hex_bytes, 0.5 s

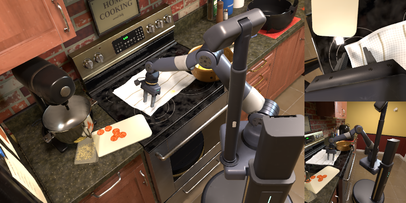R -169 1038 1045, -25 94 -23, -67 0 74, 50. Camera 2010, -10 70 71, 99 14 0

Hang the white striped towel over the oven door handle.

7D884C9757FD7F67FE8B9
